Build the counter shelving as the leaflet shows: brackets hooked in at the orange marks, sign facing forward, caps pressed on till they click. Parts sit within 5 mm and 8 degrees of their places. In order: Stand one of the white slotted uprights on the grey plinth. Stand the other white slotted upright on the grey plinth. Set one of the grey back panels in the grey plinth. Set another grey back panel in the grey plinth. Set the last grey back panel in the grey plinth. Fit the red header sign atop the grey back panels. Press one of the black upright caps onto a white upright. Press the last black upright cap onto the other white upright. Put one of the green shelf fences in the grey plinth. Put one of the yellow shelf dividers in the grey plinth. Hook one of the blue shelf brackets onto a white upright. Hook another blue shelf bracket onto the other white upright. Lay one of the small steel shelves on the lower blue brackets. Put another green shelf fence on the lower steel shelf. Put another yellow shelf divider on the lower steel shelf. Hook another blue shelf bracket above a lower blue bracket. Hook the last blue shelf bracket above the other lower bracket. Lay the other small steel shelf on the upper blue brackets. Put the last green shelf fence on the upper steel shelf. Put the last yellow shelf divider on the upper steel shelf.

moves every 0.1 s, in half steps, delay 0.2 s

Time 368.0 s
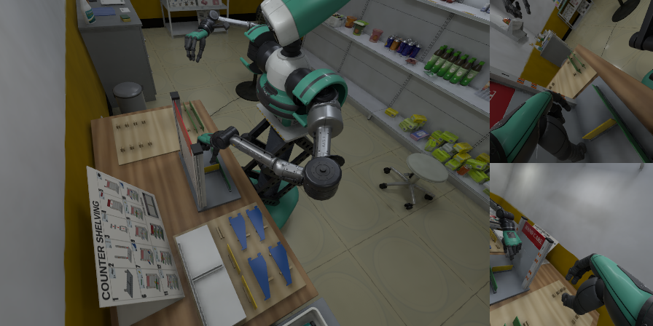C549 R453623513487586450452450428024t515528624i523566625m506566625r490540566l479539560e545611582 L476677413476597495544506410042t515493621i515416619m506456575r490460566l479461559e562619342

Lt500497496i500501500
Lt500493495i500503501m500500498r500500499l500500499
Lt499499499i500501499m500500499r500501500l500501500 B500501500
Lt500498501i501504497m500500499r500500499l500500499 B500506500
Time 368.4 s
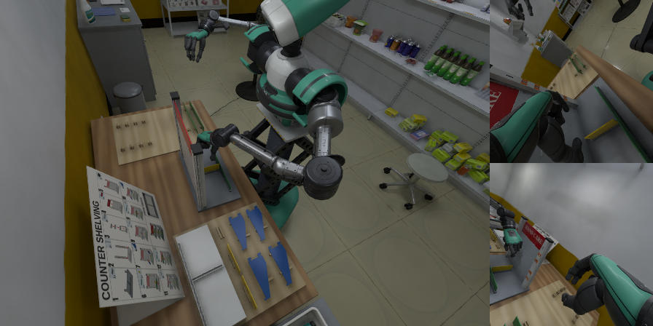C549 R452623513487586450452450428024t515528624i523566625m506566625r490540566l479539560e545611582 L476675413476597495544506410034t515487611i515419613m506456575r490460566l479461559e562618342

Lt500496501i501506497m500500497r500500497l500500497 B500514500
Lt501493499i501506498l501500497 B500524501
Lt500503498i499496500m500500502r500500502l500500502 B500534501
Lr500500502l500500502 B501543501
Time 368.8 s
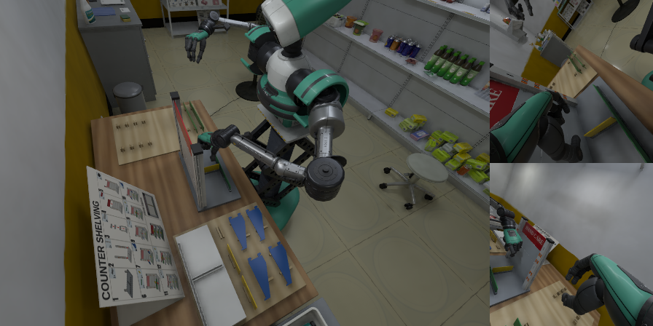C549 R454623510487585450452450428024t515528624i523566625m506566625r490540566l479539560e546611580 L478675411476597494544506410027t515482611i516425610m506456572r490460564l479461557e563618339

Lr500500502l500500502 B501550501
Li500498500r500500501l500500501 B500556502
B500560502
B501563501
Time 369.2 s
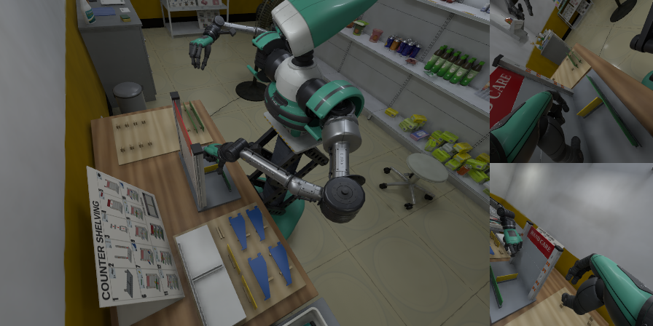C549 R462623493487586450452450428024t515528624i523566625m506566625r490540566l479539560e553611565 L486675393476597494544506410033t515486609i515420611m506456575r490460565l479461559e570618325

B501563501
B500562501
B500558502
B500554501
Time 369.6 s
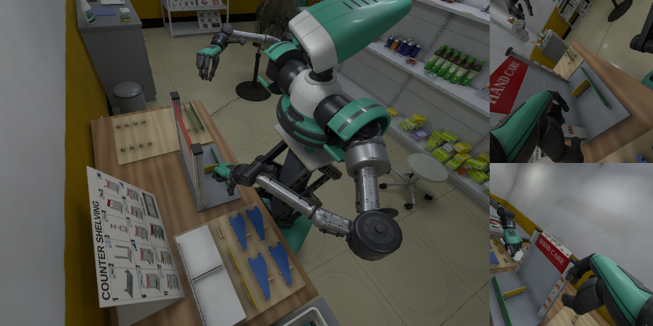C549 R473623469487586450453450427024t515528624i523566625m506566625r490540566l479539560e563611543 L497675370476597495545506411034t515487609i515420611m506456575r490460566l478461560e582618302

B500547501
B500539501
B501530501
B501520501
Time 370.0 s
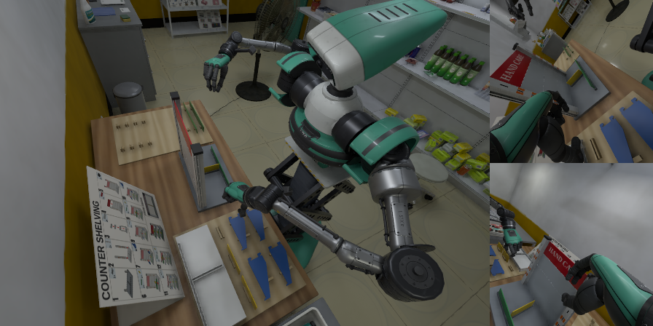C549 R482623450487586450453450427024t515528624i523566625m506566625r490540566l479539560e573611523 L507675351476597495545506411034t515487609i515420611m506456575r490460566l478461560e592618282

hold
hold
hold
R499500504
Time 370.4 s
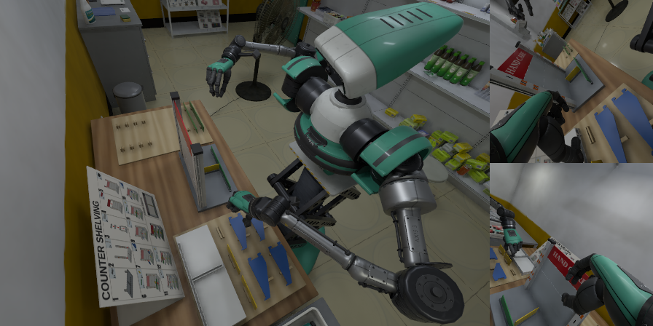C549 R485623443487586450453451427024t515528624i523566625m506566625r490540566l479539560e576611515 L510675344476597495545506411034t515487609i515420611m506456575r490460566l478461560e596618274

hold
hold
hold
hold
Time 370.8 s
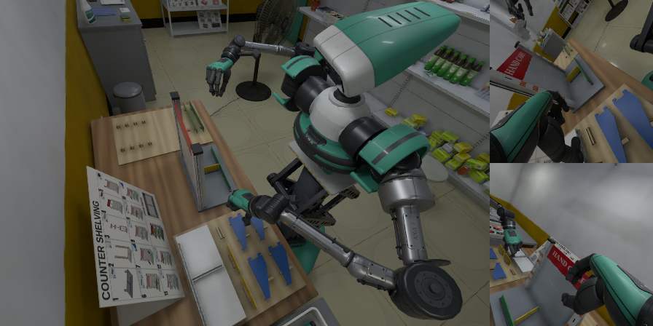C549 R485623444487586450453450427024t515528624i523566625m506566625r490540566l479539560e576611515 L510675345476597494545506411034t515487609i515420611m506456575r490460566l478461560e596618274

L503508491493508498500
L506518475484518497500
L509532459475530494500
L513540449470538491500
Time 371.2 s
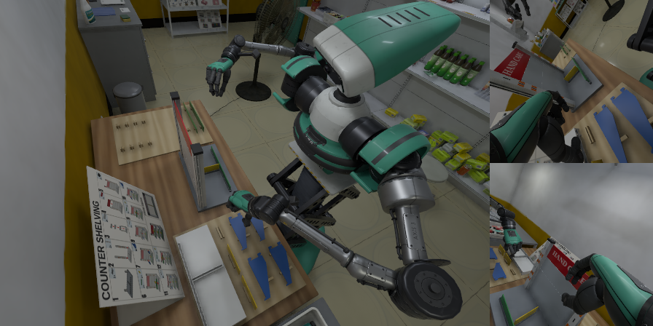C549 R485623444487586450453450427024t515528624i523566625m506566625r490540566l479539560e576611515 L510676344476597492542503409034t515487609i515420611m506456575r490460566l478461560e596618274

L515542444466544488500
L519540443466548486500
L521534442470550485500
L521530444475552483500
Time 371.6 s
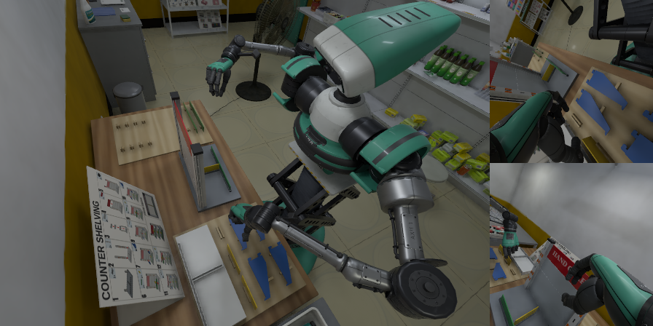C549 R485623444487586450453450427024t515528624i523566625m506566625r490540566l479539560e576611515 L513684333478595478515481403034t515487609i515420611m506456575r490460566l478461560e594618275

L523524448482554483500
L523522450485556482500e480494504
L527518453489556480500e480492504
L525512456493556479500e478494505
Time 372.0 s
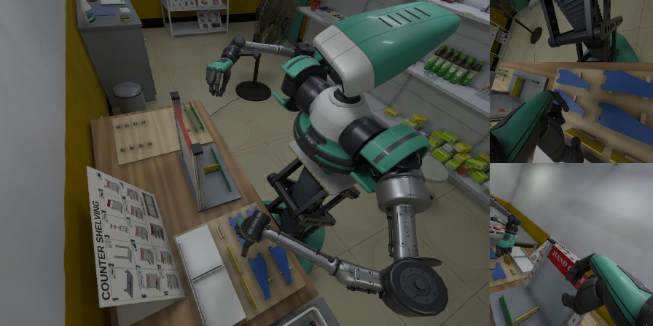C549 R485623444487586450453450427024t515528624i523566625m506566625r490540566l479539560e576611515 L517690321479593471476466409034t515487609i515420611m506456575r490460566l478461560e590618276

L526508458497556478500
L525504460503556476500
L526502464507556477500
L527498466511554477500
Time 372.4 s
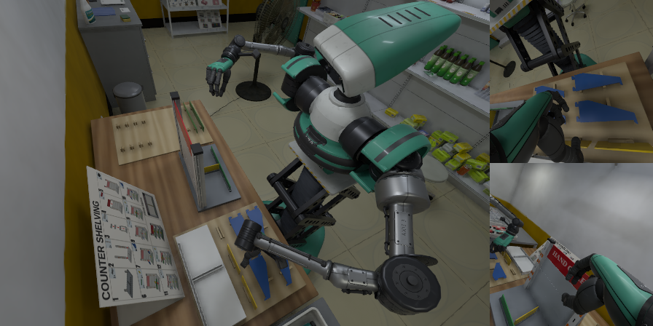C549 R485623444487586450453450427024t515528624i523566625m506566625r490540566l479539560e576611515 L523693312481595476438469428034t515487609i515420611m506456575r490460566l478461560e587617276

L526494470515552476500
L525494473517550475500
L522508478516542480500e479502507
L517524482515534482500
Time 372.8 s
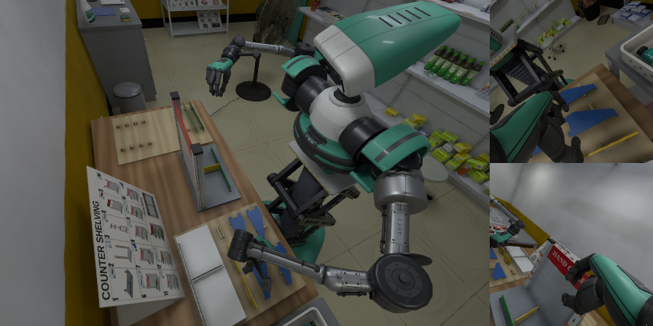C549 R485623444487586450453450427024t515528624i523566625m506566625r490540566l479539560e576611515 L528692306491599490412487455034t515487609i515420611m506456575r490460566l478461560e584617277

L509536489509520489500
L503538497
L500526500
L500510500
